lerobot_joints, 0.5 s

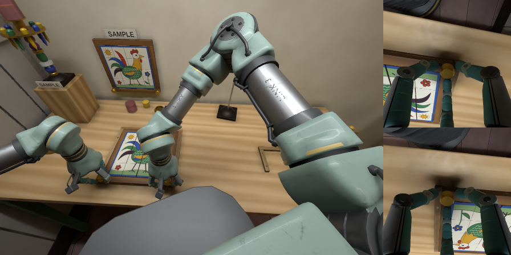R joints 107 9 -128 123 -111 61 -128, 353 -33 39, 0 0 -100, 75 66 0, 36, tips 0 -26 146, 23 13 147, -23 13 147. L joints 76 42 -87 112 -135 106 141, 453 191 39, 0 -1 -100, -27 96 -1, 36, tips 0 26 147, 23 -13 146, -23 -13 147. Torso joints 298. Base. Head -21 47. Camera 100 -27 572, 63 -25 -73, -36 -93 0
{"right_j1.pos": 106.8, "right_j2.pos": 8.7, "right_j3.pos": -127.5, "right_j4.pos": 122.8, "right_j5.pos": -110.6, "right_j6.pos": 60.9, "right_j7.pos": -127.5, "right_grip.pos": 26, "right_thumb_x.pos": 0.0, "right_thumb_y.pos": -26.1, "right_thumb_z.pos": 146.4, "right_index_x.pos": 22.7, "right_index_y.pos": 12.8, "right_index_z.pos": 146.8, "right_middle_x.pos": -23.0, "right_middle_y.pos": 13.1, "right_middle_z.pos": 146.6, "left_j1.pos": 76.4, "left_j2.pos": 42.4, "left_j3.pos": -87.3, "left_j4.pos": 111.6, "left_j5.pos": -135.2, "left_j6.pos": 105.6, "left_j7.pos": 141.5, "left_grip.pos": 25, "left_thumb_x.pos": 0.0, "left_thumb_y.pos": 26.1, "left_thumb_z.pos": 146.8, "left_index_x.pos": 22.6, "left_index_y.pos": -13.2, "left_index_z.pos": 146.4, "left_middle_x.pos": -22.6, "left_middle_y.pos": -12.9, "left_middle_z.pos": 147.1, "t1.pos": 297.6, "forward.pos": 0.0, "left.pos": 0.0, "turn_left.pos": 0.0, "pan.pos": -21.1, "tilt.pos": 47.0}

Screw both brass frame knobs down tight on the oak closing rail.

{"right_j1.pos": 104.8, "right_j2.pos": 10.2, "right_j3.pos": -125.2, "right_j4.pos": 122.6, "right_j5.pos": -112.3, "right_j6.pos": 64.6, "right_j7.pos": -108.6, "right_grip.pos": 5, "right_thumb_x.pos": 0.0, "right_thumb_y.pos": -10.4, "right_thumb_z.pos": 142.3, "right_index_x.pos": 4.3, "right_index_y.pos": 2.6, "right_index_z.pos": 140.1, "right_middle_x.pos": -5.1, "right_middle_y.pos": 3.2, "right_middle_z.pos": 140.6, "left_j1.pos": 79.9, "left_j2.pos": 42.1, "left_j3.pos": -92.2, "left_j4.pos": 111.5, "left_j5.pos": -132.1, "left_j6.pos": 101.7, "left_j7.pos": 122.9, "left_grip.pos": 5, "left_thumb_x.pos": 0.0, "left_thumb_y.pos": 10.3, "left_thumb_z.pos": 143.3, "left_index_x.pos": 6.9, "left_index_y.pos": -4.2, "left_index_z.pos": 141.7, "left_middle_x.pos": -5.0, "left_middle_y.pos": -3.5, "left_middle_z.pos": 141.3, "t1.pos": 296.8, "forward.pos": 0.0, "left.pos": 0.0, "turn_left.pos": 0.0, "pan.pos": -21.0, "tilt.pos": 47.0}
